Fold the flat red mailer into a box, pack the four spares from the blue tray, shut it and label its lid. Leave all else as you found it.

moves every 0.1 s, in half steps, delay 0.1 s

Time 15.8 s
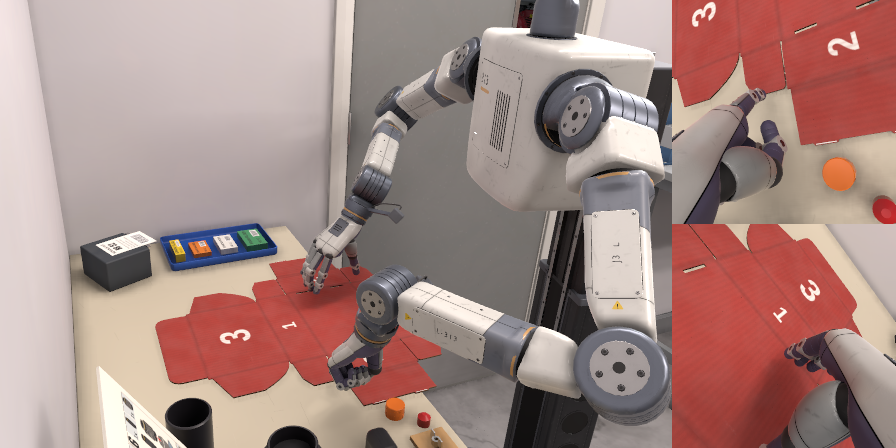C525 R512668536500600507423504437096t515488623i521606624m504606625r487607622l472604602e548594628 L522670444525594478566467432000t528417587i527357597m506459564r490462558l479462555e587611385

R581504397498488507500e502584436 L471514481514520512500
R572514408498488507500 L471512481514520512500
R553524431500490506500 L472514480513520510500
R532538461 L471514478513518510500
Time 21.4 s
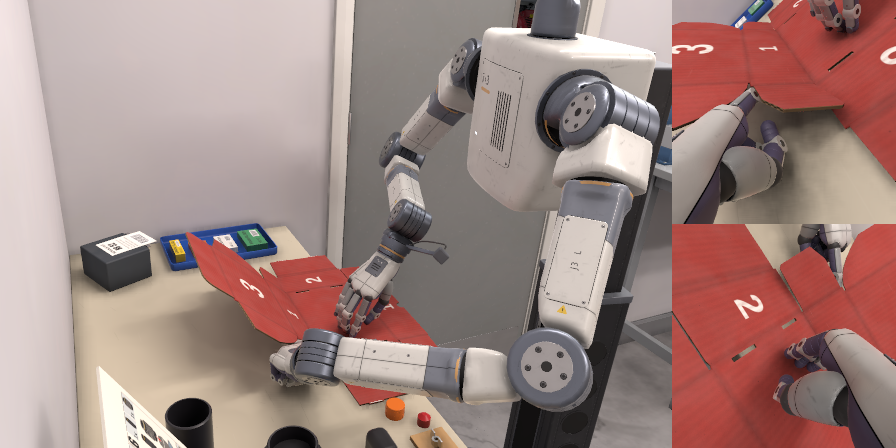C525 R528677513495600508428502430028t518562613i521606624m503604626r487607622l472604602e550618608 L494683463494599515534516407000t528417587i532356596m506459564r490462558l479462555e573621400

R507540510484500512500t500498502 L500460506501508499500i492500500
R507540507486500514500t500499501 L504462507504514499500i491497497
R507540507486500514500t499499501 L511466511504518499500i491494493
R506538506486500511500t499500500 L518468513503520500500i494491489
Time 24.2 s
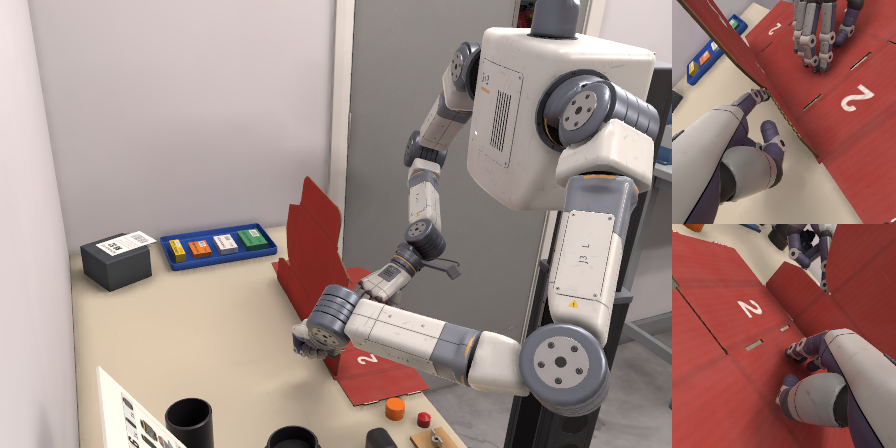C525 R529683513474596487431472434030t516563609i521606624m505610626r487607622l472605602e566617615 L504673462498600506525506403000t528417587i529360600m506459564r490462558l479462555e574615393

L535522447493484498500i491496496
L543520461492486497500i497495493
L550514491492486497500i504497495
L552506519496484499500i510497496
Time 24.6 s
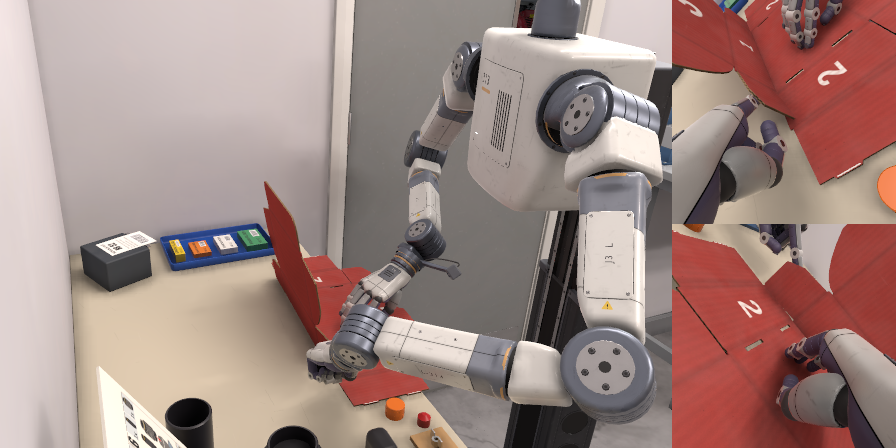C525 R529683513474596487431472434030t516563609i521606624m505610626r487607622l472605602e566617615 L512676452499600501535502406000t528417587i519356596m506459564r490462558l479462555e584612386

L550498546499482499500i510497496
L543496556499480499500i510497496
L532496564500478500500i510497495
L519496568500476500500i508497495
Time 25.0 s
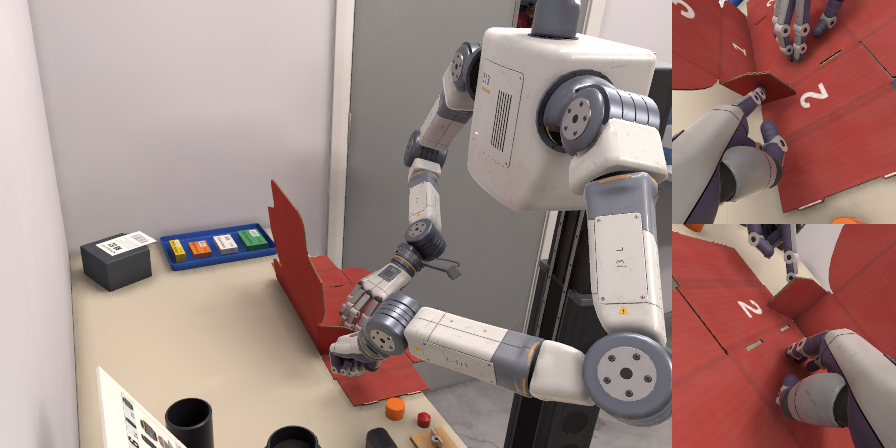C525 R529683513474596487431472434030t516563609i521606624m505610626r487607622l472605602e566617615 L521676461500600500547500412000t528417587i529355595m506459564r490462558l479462555e591613386

L502496568500472500500i503497495
L488494568500468500500i495496495
L484496549500474500500i491496495
L488498525500486500500i491496495
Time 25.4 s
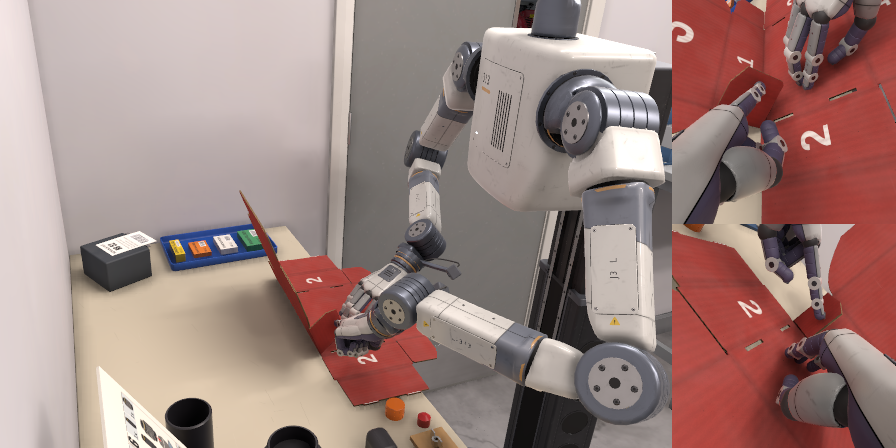C525 R529683513474596487431472434030t516563609i521606624m505610626r487607622l472605602e566617615 L522675474500600500563500423000t528417587i531352590m506459564r490462558l479462555e594622396

Li490499497
Li494501502
Li500502503
Li508502504
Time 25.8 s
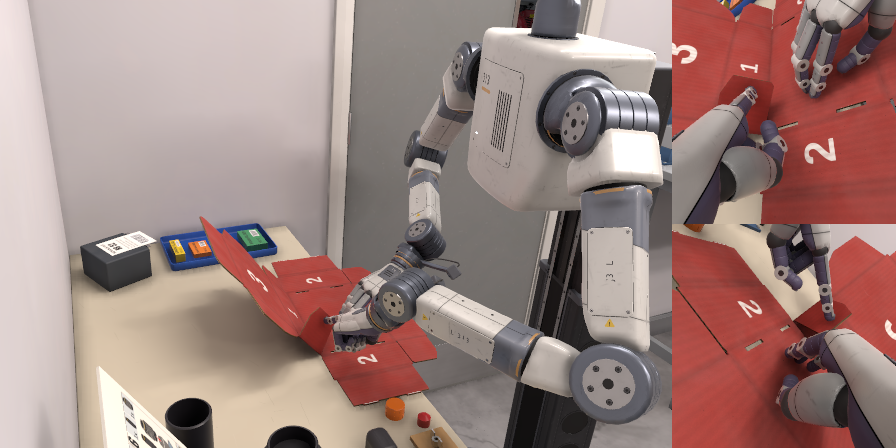C525 R529683513474596487431472434030t516563609i521606624m505610626r487607622l472605602e566617615 L521675475500600500566500425000t529417587i520351590m506459564r490462558l479462555e595625400

R499514504t507483510i500494502m499491499r500494500l500496502 L500498497500502500500t497515517i506528526m500503516r500503516l502504512
R497494503504502496500t499453515i500488501m499485499r500488500l500491505 L516484490500514500500t491559537i497588531m499480553r499484552l500493540
R497470503504504496500r500488500e483490505 L531466483500524500500t490560533i494588520m498467555r497465557l493459551
R500450514501502496500t497458512i500489500m499488500r500488500 L534444492500530500500t491542516i497543503r498463537l496458536
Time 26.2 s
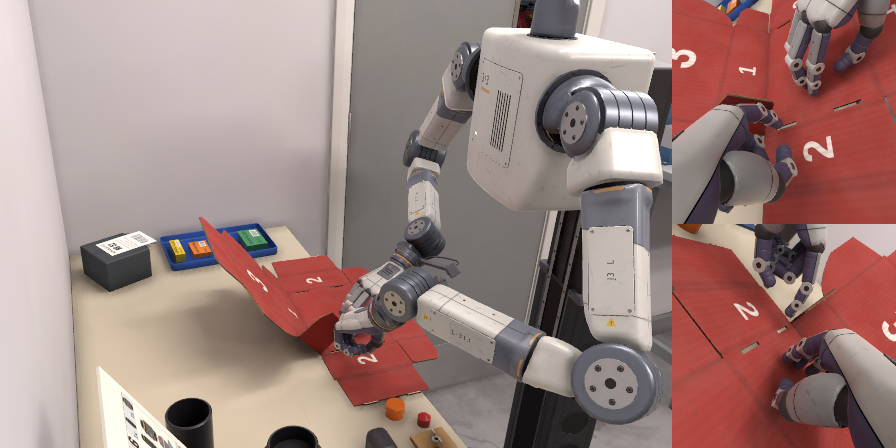C525 R528679512474596487430472434035t517545618i521595625m504596625r488596622l472597606e565616615 L523672474500600500560500420011t521462621i521429624m505445614r489450609l477453598e595622396

R507442533497500497500i500488500m500488500r500488500l501491503 L522430509499530499500t494520502i500498500m499481509r499478511l496468511
R515436561490496498500t500484502i500488500m500488500r500488500l501490503 L504420533499528499500t497509500i500485503m500489503r500488503l498490501
R523436584484492498500t500495500i500489500m500489500r500494500l500491502 L491422545499526499500t498506500i500489502r500492502l499494500
R537456601484490501500t500504500i500499500m500499500r500497500l500494500 L479438562500522500500m500496502
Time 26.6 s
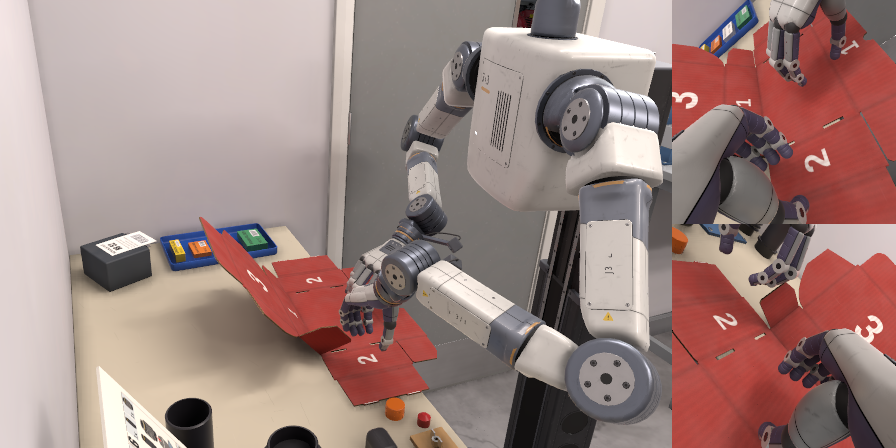C525 R530669520476596484430471435052t515516624i521582625m504583625r488582622l473587609e564609622 L526660477500600500546500411042t516482624i521426625m504424624r488425620l473422609e590619392

R549478603484490507500t501519497i500494500m500497500r500497500l500495500 L472462572501516499500
R561500600486492511500t500503500i500496500l500496500e532394556 L468492579501510499500
R561514594486492511500t500493501i500498500m500496500l500498500 L465514579500506500500
R548536579484494512500t499489501m500498500r500499500 L463530577
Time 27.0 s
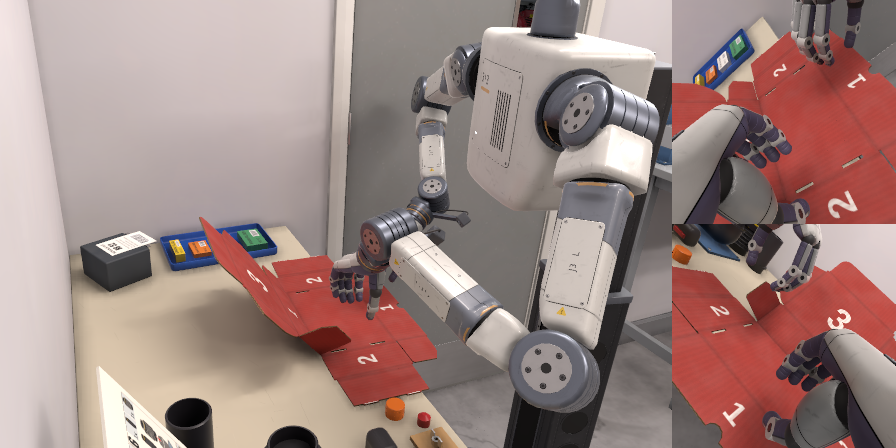C525 R541665541472592471436460434041t515521624i521577626m504579625r488579622l472580609e571583638 L520654492500600500536500407047t515484624i521422625m504422625r488422621l473420609e573624405

R534560561484496515500 L463538577500504500500
R514576537483498517500 L472558560
R498576518483500514500 L482576539
R477556502487500510500 L493588515
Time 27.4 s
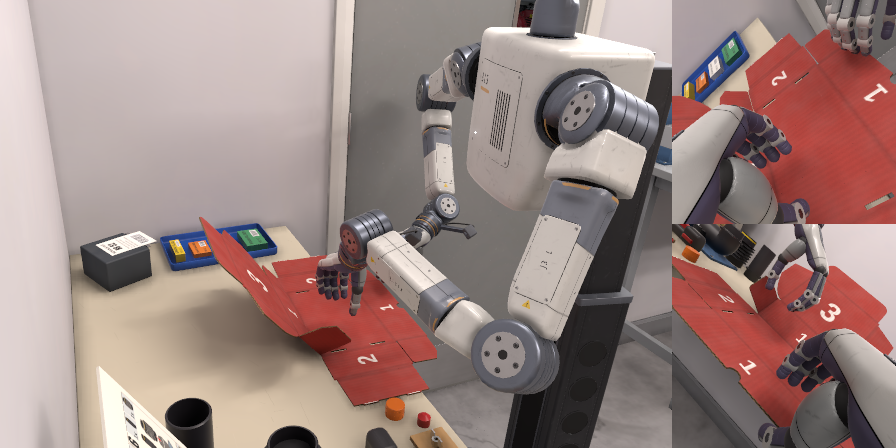C525 R544678550464585461442447438047t515516624i521578626m504578625r488579622l472580609e574587637 L514664504501600499534499406047t515484624i521422625m504422625r488422621l473420609e568628416

R462528490493500507500 L497586503
R451508484496500504500 L500576497
R449502482497500503500 L501560499
R463486488501500499500 L500536500
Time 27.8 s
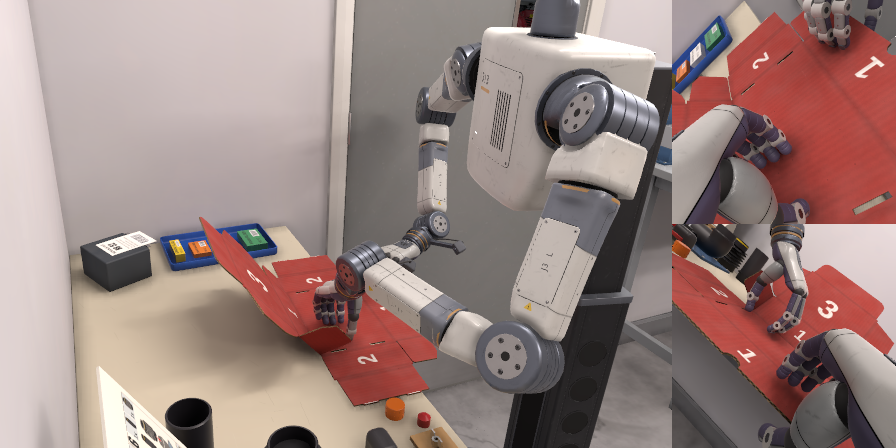C525 R537681547461582457444442440047t515516624i521578626m504578625r488579622l472580609e573592635 L514678505500600500534500406047t515484624i521423625m504422625r488422621l473420609e571629418

R483466494506500494500 L503528497
R489452497510500490500 Lt500499501
R486448494511500489500 Lt500498501i500497501
R478450491513506487500 Li500496501
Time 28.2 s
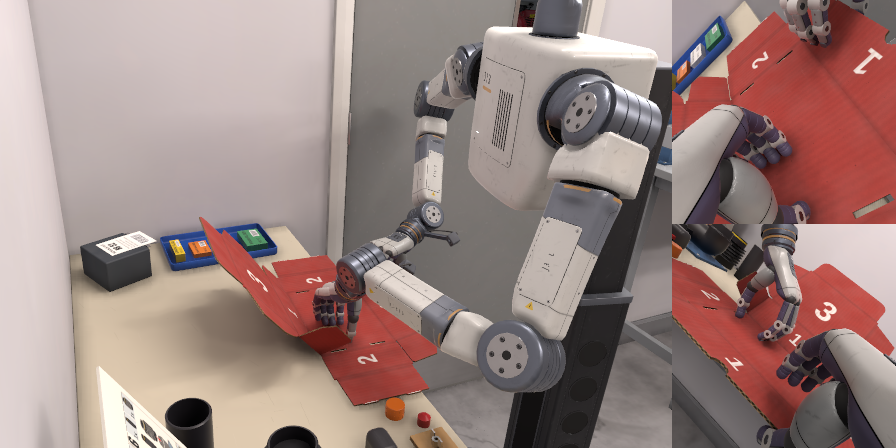C525 R534675546464585461442447438050t515513624i521578626m504578625r488579622l472580609e572589636 L513678505499600500534500406047t515486624i521425625m504424625r488422621l473420609e571629419

R470452490514512486500t499504500 L503528494499500499500m500497501
R463456488516516485500t499506500 Lt500497501i500495501
R458462485516516482500 Li500494501
R452472485516516482500t500507500 L503528494t500497501m501497501
